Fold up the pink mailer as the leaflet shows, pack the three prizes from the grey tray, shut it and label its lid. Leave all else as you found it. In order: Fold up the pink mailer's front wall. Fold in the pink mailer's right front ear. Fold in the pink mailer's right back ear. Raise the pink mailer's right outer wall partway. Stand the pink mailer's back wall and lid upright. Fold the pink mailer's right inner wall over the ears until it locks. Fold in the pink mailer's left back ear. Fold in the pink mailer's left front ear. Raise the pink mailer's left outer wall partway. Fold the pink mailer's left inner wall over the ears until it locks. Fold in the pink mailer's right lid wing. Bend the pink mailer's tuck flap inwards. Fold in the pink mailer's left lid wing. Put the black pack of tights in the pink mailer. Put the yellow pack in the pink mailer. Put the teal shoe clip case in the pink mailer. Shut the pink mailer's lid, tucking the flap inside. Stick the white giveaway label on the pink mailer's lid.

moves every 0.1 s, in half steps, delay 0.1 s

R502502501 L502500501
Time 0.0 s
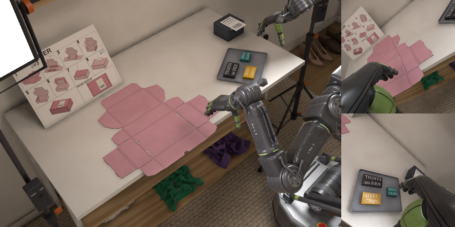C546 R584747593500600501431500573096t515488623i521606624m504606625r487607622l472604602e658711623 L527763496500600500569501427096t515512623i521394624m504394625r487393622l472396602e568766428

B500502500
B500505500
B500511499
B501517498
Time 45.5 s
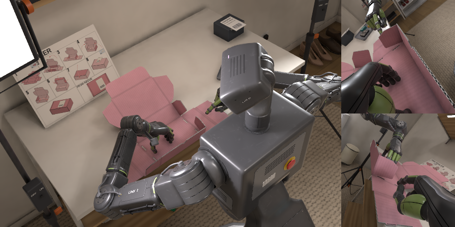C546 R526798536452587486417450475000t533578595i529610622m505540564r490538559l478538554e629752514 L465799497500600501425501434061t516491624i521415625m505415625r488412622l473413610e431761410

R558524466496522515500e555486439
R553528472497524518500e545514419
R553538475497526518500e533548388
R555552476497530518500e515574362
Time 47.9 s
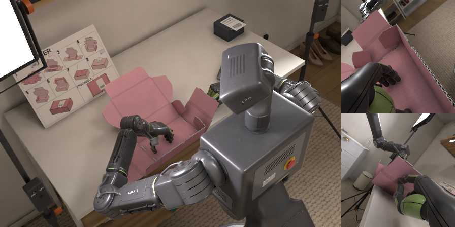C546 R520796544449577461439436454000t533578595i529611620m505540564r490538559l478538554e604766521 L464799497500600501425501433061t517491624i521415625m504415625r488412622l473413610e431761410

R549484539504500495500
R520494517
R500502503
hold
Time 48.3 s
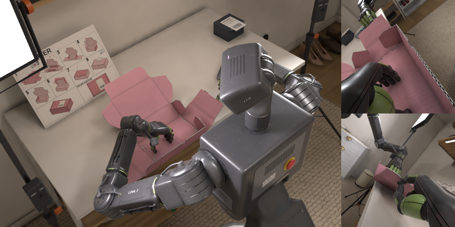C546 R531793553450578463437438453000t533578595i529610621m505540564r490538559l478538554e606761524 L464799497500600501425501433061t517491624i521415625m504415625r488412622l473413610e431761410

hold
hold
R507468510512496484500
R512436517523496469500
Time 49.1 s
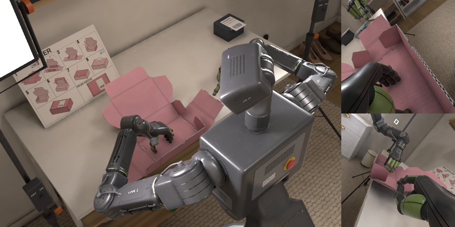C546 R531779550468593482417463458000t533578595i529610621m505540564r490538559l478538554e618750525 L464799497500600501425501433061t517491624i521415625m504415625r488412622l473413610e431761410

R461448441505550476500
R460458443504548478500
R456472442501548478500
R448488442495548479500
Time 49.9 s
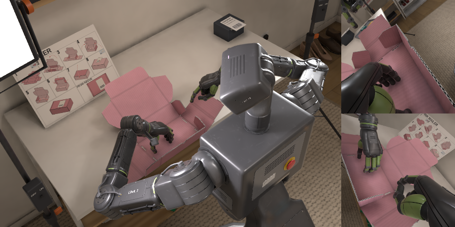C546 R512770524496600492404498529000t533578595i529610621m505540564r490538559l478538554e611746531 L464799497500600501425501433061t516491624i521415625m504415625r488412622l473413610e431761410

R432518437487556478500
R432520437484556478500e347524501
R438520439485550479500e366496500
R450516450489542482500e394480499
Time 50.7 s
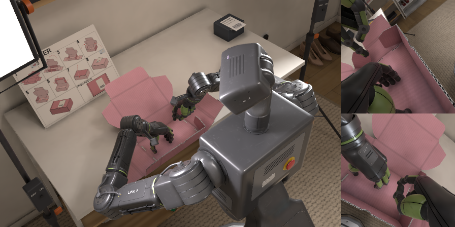C546 R492775503510596476440525576000t533578595i529610621m505540564r490538559l478538554e562751533 L464799497500600501425501433061t517491624i521415625m504415625r488412622l473413610e431761410

hold
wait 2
Rt500496505i499499501m500499503
Rt498479519i497498501m500497516r500497508l500498503
Rt491446531i494497502m500519548r499501535l501496521
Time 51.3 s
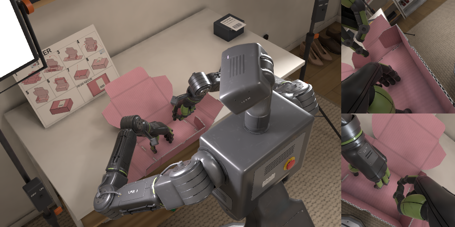C546 R492775504510596475440526576000t533577596i529610622m505540564r490538559l478538554e562752533 L464799497500600501425501433061t517491624i521415625m504415625r488412622l473413610e431761410

Rt487422523i494497502m499549556r497538560l498514546
Rt486434509m499561541r498562551l494553548
Rt490460497i498498501m499543513r498564524l493565526
Rm499524500l496551500
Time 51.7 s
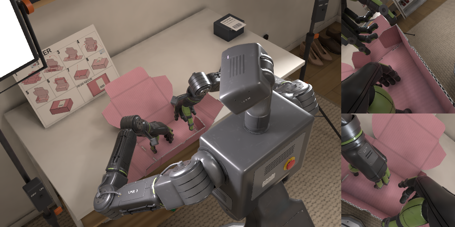C546 R492775503510596475440526576075t521504627i522607624m505581625r488569620l476552603e562752533 L464799497500600501425501433061t517491624i521415625m504415625r488412622l473413610e431761410

Rm500512499r500516498l500518494
Rl500508496
R501528498l500505497e511494506
R505564496500498500500e526504505
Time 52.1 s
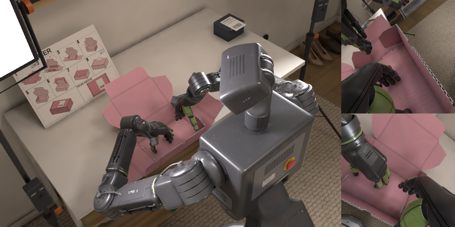C546 R492775504510596475440526576096t515488623i521606624m504606626r487606622l473599605e562752533 L464799497500600501425501433061t517491624i521415625m504415625r488412622l473413610e431761410

R504584498502498501500e531522495
R500586500
R489562514498500499500
R477526531495500496500
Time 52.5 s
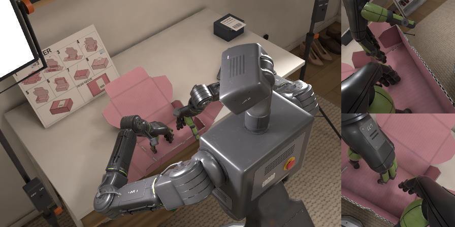C546 R492790503510597476439525575096t515488623i521606624m504607626r487607622l473602604e568755532 L464799497500600501425501433061t517491624i521415625m504415625r488412622l473413610e431761410

R477506528492500494500
R489508512487500490500 L498530493m500498501
R498510503486500489500 L476508489493492492500t499503501i500497501m500497501l499496499
R500510500487500488500 L442476484486478485500t498506501i500494501m500494501r500497500l499494498
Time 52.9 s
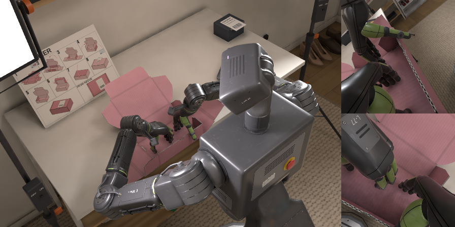C546 R489794507515594470440533573096t515486623i521606624m504607626r487607622l473602604e566755532 L464799497500600501425501433061t517491624i521415625m504415625r488412622l473413610e431761410

R502512497490500490500 L409454485482466477500t499508500i500493500m500495500r500494500l499493497
Rt499503501 L396448485477458471500t500507500m500495500r500494500l500494498
L408462484479454465500
Rt500503501 L431476486486454462500
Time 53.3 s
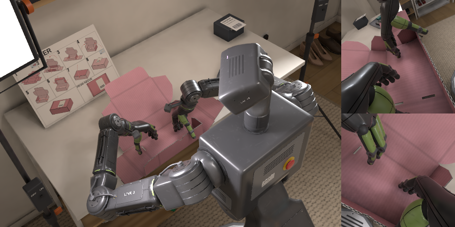C546 R489793508519592465442539572096t515486623i521606624m504606625r487607622l473602604e565755532 L445790493522597489447502415078t515500625i521407625m504407625r488406622l473407608e426755405

L445486487490456460500e494496468
L452488487493456460500
Rt500504501 L455490487494454458500
L461492486494456458500
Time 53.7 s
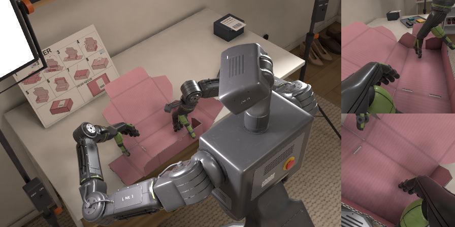C546 R489793508519592466442539572096t515487623i521606624m504606625r487607622l473602604e565755532 L435786490550587494476507403080t515501625i521406625m504406626r488405622l473405607e425755400

L460492487491456458500
Rm500501502 L459492492488456459500
Rt501502501 L461494499484458458500
Rt501501501 L465498507479462457500
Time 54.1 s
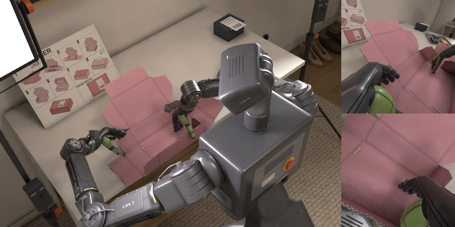C546 R489793508519592466442538572096t515489623i521606624m504606625r487607622l473602604e565755532 L427782488574566511512503401080t515501625i521406625m504406626r488405622l473405607e426757392

L467500518474466458500
R505516496494500495500 L468502526469470457500
L470504530465472457500
L472504531465474457500
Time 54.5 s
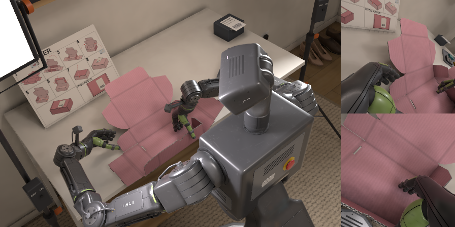C546 R489793508519592466442538572096t515488623i521606624m504606626r487607622l473602603e565755532 L419781492588542522534476409080t515501625i521406625m504406626r488405622l473405607e426757395

Rm500502500 L472504531465474457500
L472504531464474458500
L472504531464474458500
L475504531465474457500
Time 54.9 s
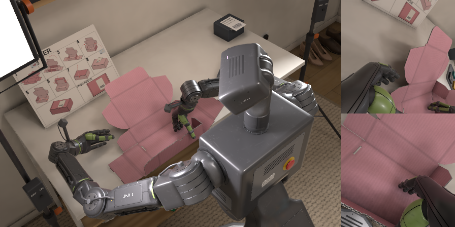C546 R489793508519592466442538572096t515488623i521606624m504606625r487607622l473602603e565755532 L413781499593518533537441428080t515501625i521406625m504406626r488405622l473405607e425754406

L499504534477484468500e504484545
Rm501502501 L533504542494498485500
L553504547502504494500
L557506547504506495500
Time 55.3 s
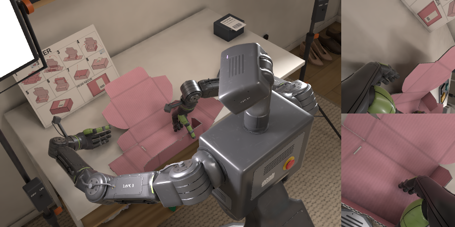C546 R488793508519592466442539572096t515488623i521606624m504606625r487607622l473602603e565755532 L412780507591502541528423443080t515501625i521406625m504406626r488405622l473405607e426751416

Rt501503500 L555504546505506496500
L555504546505506496500
Rt500503500 L548502519513510502500
Rm500503500 L538498479528516513500
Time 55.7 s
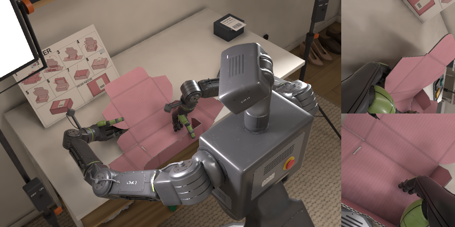C546 R488793508519592466442539572096t516490623i521606624m504605625r487607622l473602603e565755532 L425781517593498537522424439080t515501625i521406625m504406626r488405622l473405607e430754423

Rt499500500m500504500 L532500457535516521500
L533502455537514525500e497528433
Rt500499500 L535508459535508526500
Rt500498500m501504500 L533516462534502528500
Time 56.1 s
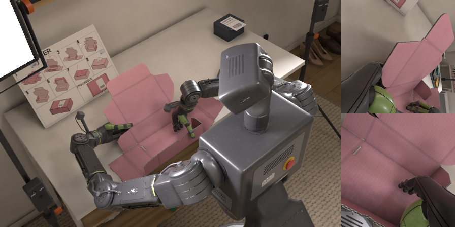C546 R488793508519592466442539572096t515490623i521606624m504605625r487607622l473602603e565755532 L433781511596504526524444421080t515501625i521406625m504406626r488405622l473405607e431760413

L529520467536500529500
Rt500499500 L527520470536500529500
Rm500504500 L525522473536500529500
Rm500505501 L525524473536500529500i499502501
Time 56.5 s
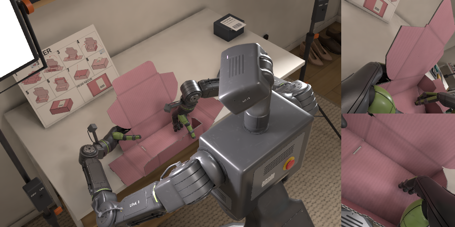C546 R488793508519592465442539572096t515488623i521606624m504606625r487607622l473603603e565755532 L439785503594519528533473410081t515501625i521405625m504406626r488405622l473405607e434768399

L522526477536498529500
L520528480534496528500
L518528486534496528500i500504501
Rm501505500 L512528491534496528500
